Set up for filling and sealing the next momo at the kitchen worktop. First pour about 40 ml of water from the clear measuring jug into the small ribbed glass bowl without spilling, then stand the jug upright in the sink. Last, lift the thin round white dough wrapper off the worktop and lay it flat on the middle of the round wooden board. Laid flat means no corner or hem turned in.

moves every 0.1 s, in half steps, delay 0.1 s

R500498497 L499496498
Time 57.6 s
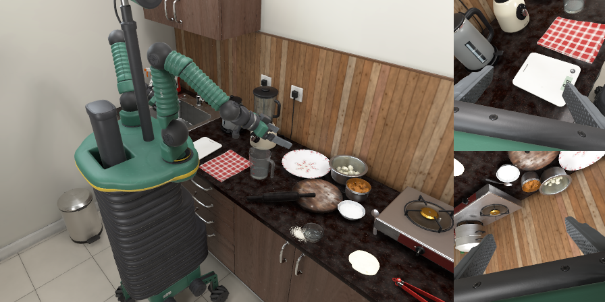C534 R552673531577558525470498595110e439592539 L417723692577564499466540415110e364609659

B500496500
R499498498 B501485500
B502471500
B503458500
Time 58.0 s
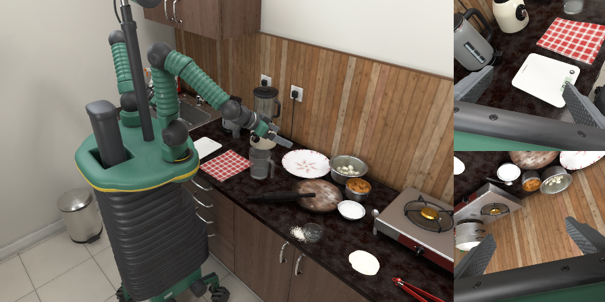C534 R553672530578558525470499595110e441592537 L418724691577563498466539415110e366609657

B503448500
B504442500
L508494487 B504440500
B504443500
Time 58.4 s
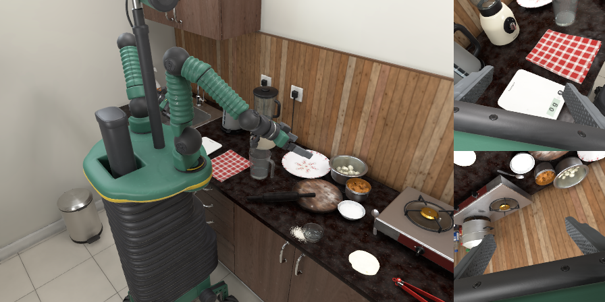C534 R571674510577558525470498595110e457592520 L436723672577564498465540415110e381608641

B503449500
B502459499
B501472499
B501486500
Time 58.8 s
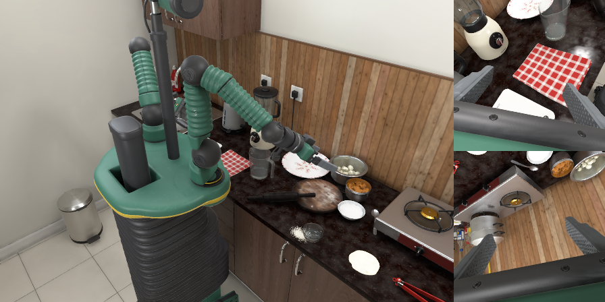C534 R587675493577559525470498595110e470592505 L451722655577564499465540415110e396609625

hold
hold
hold
hold
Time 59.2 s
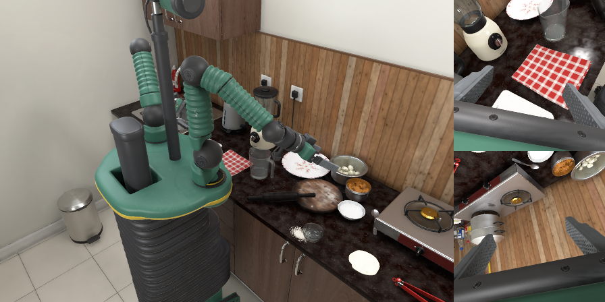C534 R586673495577558525470499595110e471592503 L451723656577564498466540415110e398610623

L506494491
hold
hold
hold
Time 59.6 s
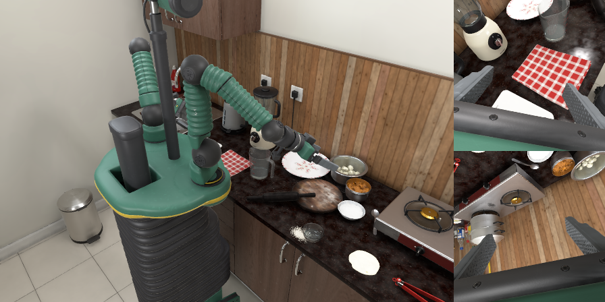C534 R586673494577558525470499595110e473592502 L451723655577564498466540415110e399609623

hold
hold
R494508522500490500460 L514488475493506497500
R489522543498478501460 L534476448485512496500
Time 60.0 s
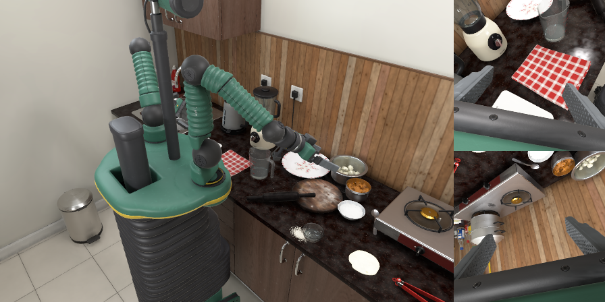C534 R586674494577558526470499595110e473592502 L452723655577564498465539415110e399609622

R488532558497468500460 L551466424479518495500
R488536565497462500465 L560462412475520493500
R487540571498460501500 L562460408475522493500
R485540572498462501500 L560460408473522493500
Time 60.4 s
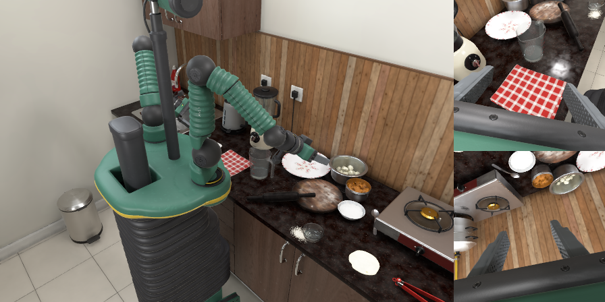C534 R583681507569559542448501586060e478592500 L462717640578558479456528415110e404606620

R482538572497462500500 L558460409473522493500
R481538573496460501500 L558458409474522491500
R480538571497460502500 L557458412474522491500
R480538571498462501500 L557458412474522491500
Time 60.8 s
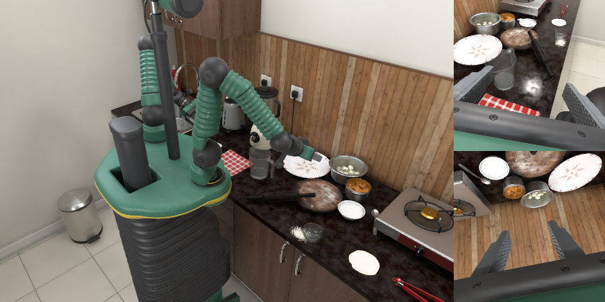C534 R580689523555561557426502568060e487592497 L475709622576549457444515419110e410605619

R480538568498462501500 L556458410473522493500
R481538570497460500500 L553458413474520491500
R480536568497460500500 L548462423478518494500
R479536570497462500500 L539468438481516494500
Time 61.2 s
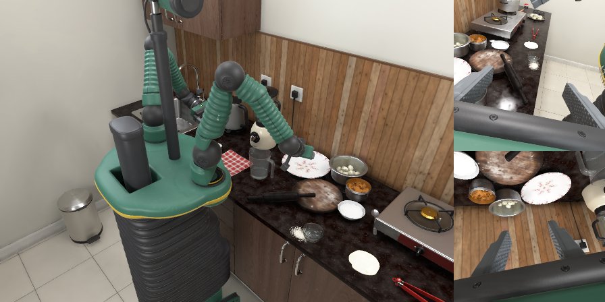C534 R576698538536562569410503544060e500595496 L487701604570535438433503426110e416606621

R477536568497462500500 L520480463
R477538568496462501500
R477536568497462502500 L497496500499500498500
R477536568498462501500
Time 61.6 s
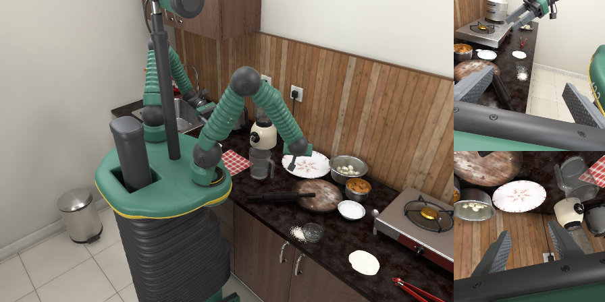C534 R572706553516564575402503518060e512599496 L492697597567530432429500430110e419607622

R477536568497462500500
R479538567497462500500
R478540565497462500500
R478542565497462500500
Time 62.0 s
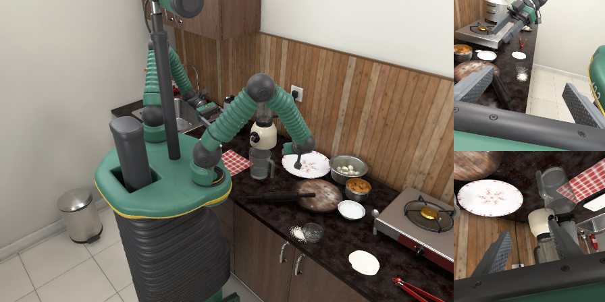C534 R568715567494566575401503490060e524607500 L492697598567529432429500430110e419607623

R478546565497462500500
R479552564496462501500
R479558564496462501500
R479562564497464500500
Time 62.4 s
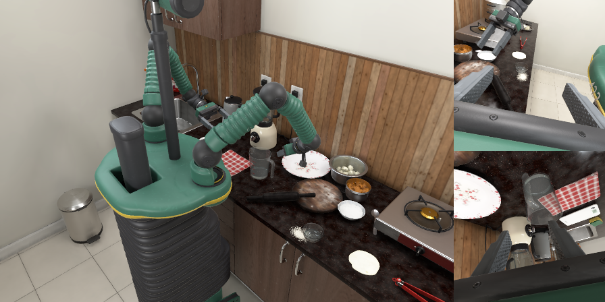C534 R563726581473568569407501462060e536618509 L492697598567529432429500430110e419607623

R479564564497464500500
R482562560497464500500
R481556553497466500500
R484544543499474498500
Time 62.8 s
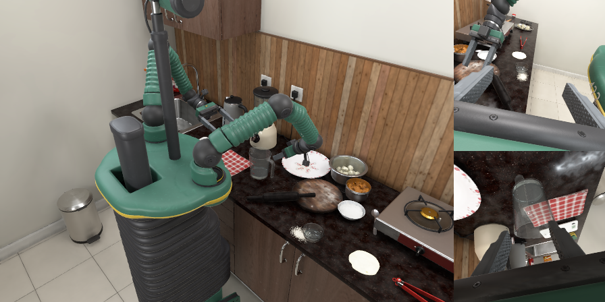C534 R559740594455569557421500439060e544634522 L492698598567529432429500430110e419607623

R491524526499486498500
hold
hold
R499496496502500499500
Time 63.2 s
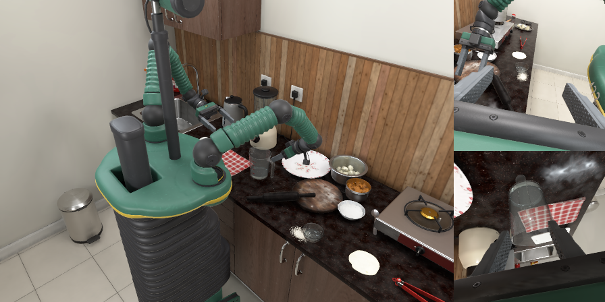C534 R558745599450569552427499431060e545643529 L492698598567529432429500430110e419607623

hold
R499498498 L499498498
hold
hold
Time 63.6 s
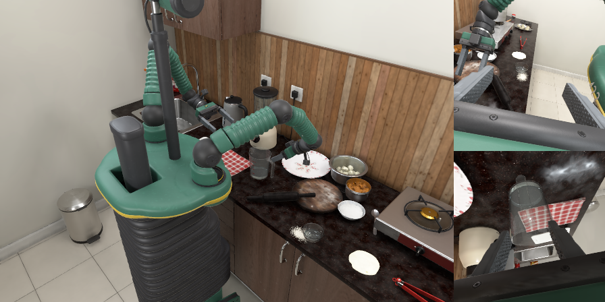C534 R558745599450569552427500431060e545643529 L492698598567529432429500430110e419607623

R498494497 L497496495
hold
R498494497
hold
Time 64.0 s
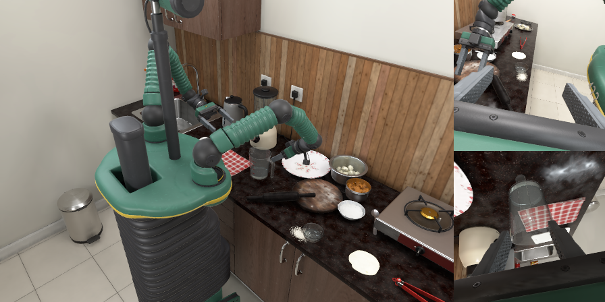C534 R558744598451569552427500431060e545643529 L491697597567529432429500430110e419607622

hold
L499496498
R497506500495500496500
R492522503489502491500
R489540508483502483500
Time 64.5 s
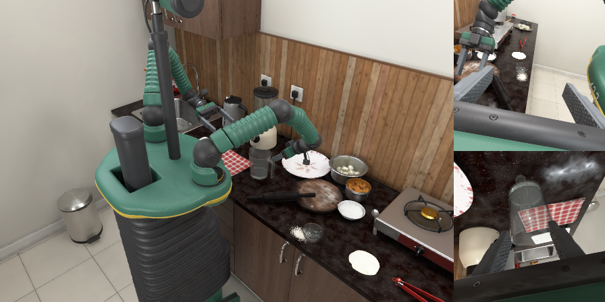C534 R558745598451570552427500431060e545643529 L492697597567529432429500430110e419607622

R487550512476502477500
R485558513475502476500
R482566516475502476500
R482566516479502481500 L499498498
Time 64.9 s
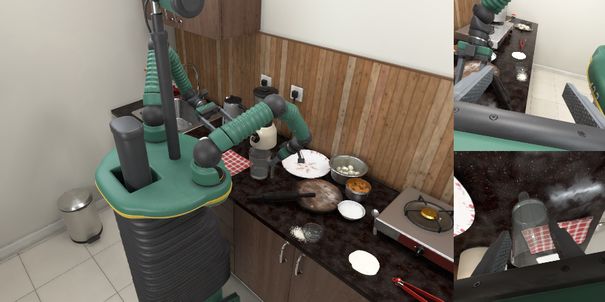C534 R556755601462583541426500432060e540641538 L492697597567529432429500430110e419607622

R482558516486502488500
R485548513493500493500
R487536509
R494522505
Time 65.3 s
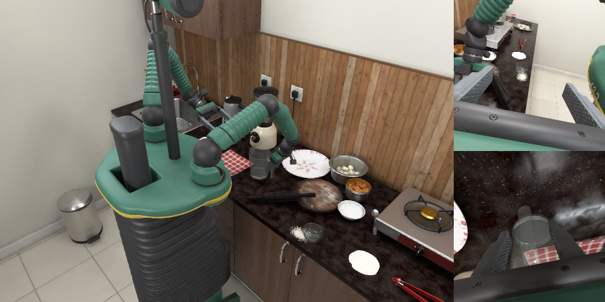C534 R552768604471590532426499433060e535646547 L491697598567529432429500430110e419607622

hold
R499500498
hold
R499496498500500500460
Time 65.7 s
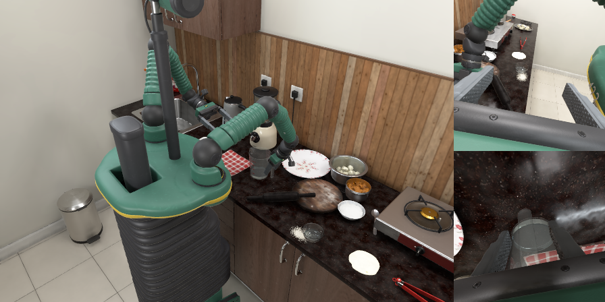C534 R551772605471591531426500433060e535649549 L491697597567529432429500430110e419607622

R499496498500500500460
R500496497502500499460
R499498496502500499460
hold
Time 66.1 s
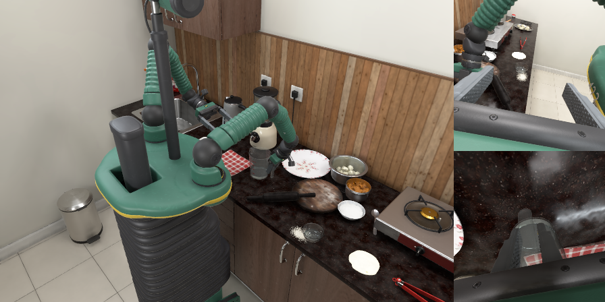C534 R551771605472591532426500433022e535649548 L491697598567529432429500430110e419607622

hold
hold
hold
R499484498
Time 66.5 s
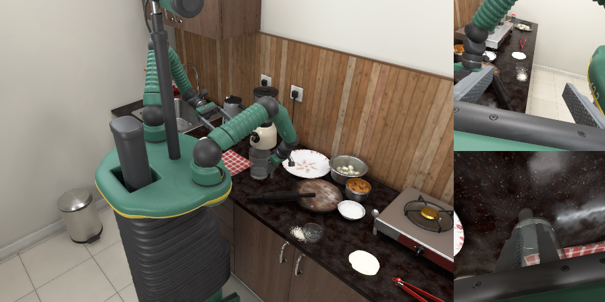C534 R551771605472590532426500433022e536649548 L492697598567529432429500430110e419607622

R499462498
R500436500500500500500
R498416497
R498414497
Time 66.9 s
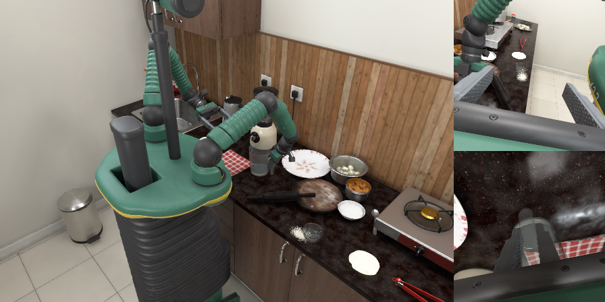C534 R551763605472591531426500433022e534643548 L492697598567529432429500430110e419607622

R498424497
R499448498
R499474498
hold
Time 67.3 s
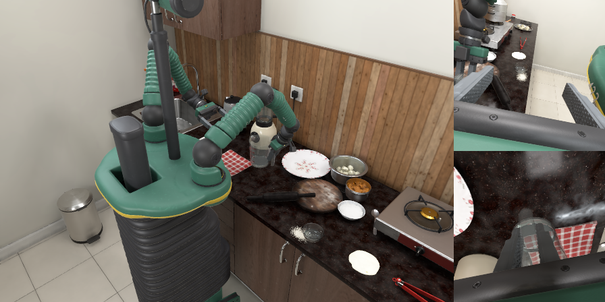C534 R551750605472591531426500433022e530633546 L491697597567529432429500430110e419607622

hold
hold
hold
hold
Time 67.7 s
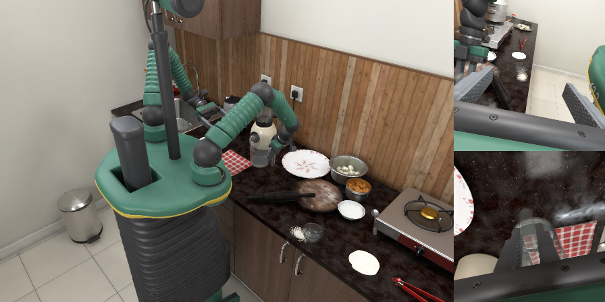C534 R551750605472591531426500433022e529633546 L492697598567529432429500430110e419607622

hold
hold
hold
R511482467504500502500
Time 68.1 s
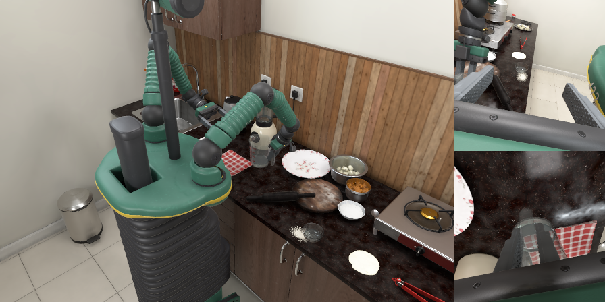C534 R551750605472591531426500433022e529633546 L492697598567529432429500430110e419607622

R522468438
R532460411
R535460398501502502500
R540470390498504501500
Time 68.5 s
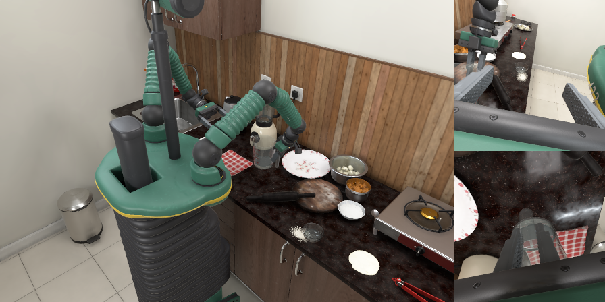C534 R556745592472590532426501433022e531628539 L491697598567529431429500430110e419607622

R540480388497506500500
R540490388496508498500
R541492389496508498500
R540494388494508499500
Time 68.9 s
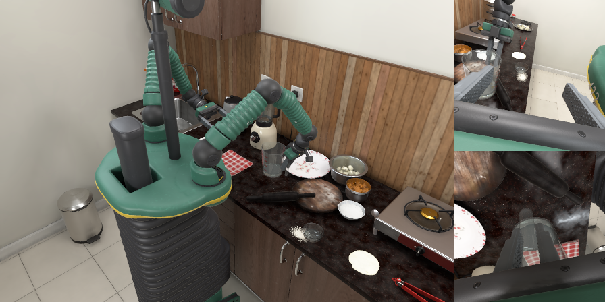C534 R565742570475592531423500437022e533622528 L492697597567529432429500430110e419607622

R540494388493508497500
R540494388495508496500
R541494389496508498500
R541494389496508498500
